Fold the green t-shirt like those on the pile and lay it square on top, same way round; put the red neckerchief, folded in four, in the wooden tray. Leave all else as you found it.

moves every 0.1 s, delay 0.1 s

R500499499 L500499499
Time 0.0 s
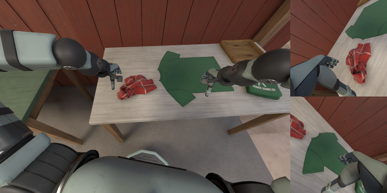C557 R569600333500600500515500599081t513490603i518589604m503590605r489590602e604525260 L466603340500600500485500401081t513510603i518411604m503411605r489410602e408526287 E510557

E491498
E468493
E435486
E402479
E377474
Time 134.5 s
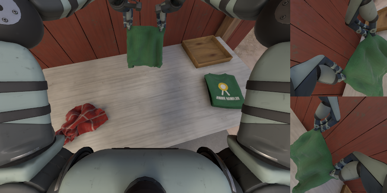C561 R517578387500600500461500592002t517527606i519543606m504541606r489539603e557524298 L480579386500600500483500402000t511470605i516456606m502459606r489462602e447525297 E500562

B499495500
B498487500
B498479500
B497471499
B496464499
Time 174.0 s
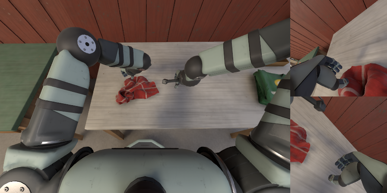C561 R542625341500600500517500599030t513518605i518561605m503561605r490561602e573523295 L474641363500600500570500428030t513482604i518439605m503440605r489439602e461548309 E500562

hold
hold
L498503500t500497500i500503500m500503500r500503500
L496507502t500496499i500501500m500501500
L496510503t501491498i500504499m500502499
L497511502t500499500i500501500m500501500
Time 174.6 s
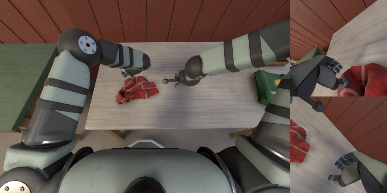C561 R542625341500600500517500599030t513518605i518561605m503561605r490561602e573523295 L474643363500600500569500428026t513480604i518441605m503441605r489441602e461549310 E500562

L498512500t500497500i500502500
L499512499t499503501i500499501m500500501
L500510499t500499500i500501500
L500509499t500502500i500500501
L499505499i500501500m500501500
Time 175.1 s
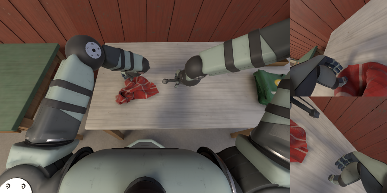C561 R542625341500600500517500599030t513518605i518561605m503561605r490561602e574523295 L473650364500600500570500428023t513477604i518442605m503442605r489442602e461554311 E500562

hold
R499499499
Li500499500
Li500499500
L499500499
L499501499
L500502499
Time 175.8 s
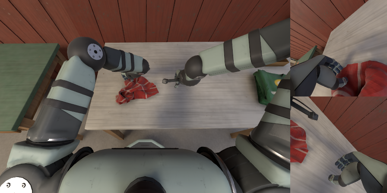C561 R542625341500600500517500599030t513518605i518561605m503561605r490561602e573523295 L473651364500600500569500428023t513478604i518442605m503443605r489442602e462555312 E500562

hold
L499501499
L499501499
L499501499
L500501499i500502500m500502500r500502500
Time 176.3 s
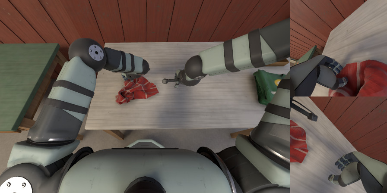C561 R542625341500600500517500599030t513518605i518561605m503561605r490561602e573523295 L473652364500600500570500428023t513478604i518442605m503443605r489442602e462556312 E500562

L500502498t500499500m500501500r500504500
L500502498t500493499i500505499m500502499r500506500
L501502497t501488497i500507498m500503499
Lt501487497i500508498m500504499r500504500
L501501497
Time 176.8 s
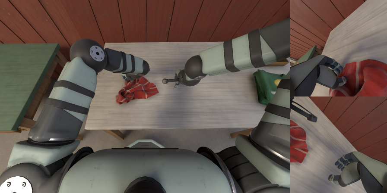C561 R542624341500600500517500599030t513518605i518561605m503561605r490561602e573523295 L473653364500600500570500428015t513473603i518446605m503445605r489447602e462557312 E500562

L501501497t500494499m500503500r500502500
L502500497i500503500m500502500r500502500
L501501497t500497499m500503500r500503500
L501501497t500497499i500503499r500503500
L501501497t500497499i500503499m500503500r500503500
